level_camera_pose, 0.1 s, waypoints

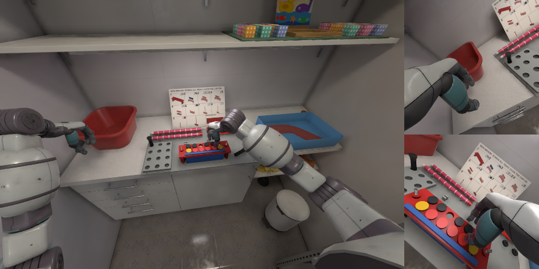R 66 564 568, -3 100 0, -34 -1 94, 40, tips 21 28 153, 30 89 154, 6 88 155. L -535 459 430, 0 100 -1, 13 -1 -99, 43, tips 21 -26 153, 30 -89 155, 6 -90 154. Base. Head -8 42. Camera 1551, 0 67 74, 100 0 0
R516641392497600500466499594040t500500500i500500500m500500500 L366615357500600499513499401043t500500500i500500500m500500500 B500500500 E500500

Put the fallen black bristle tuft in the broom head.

R517641392497600500466499594040 L366615357499600499513499401043 B499499500 E502500
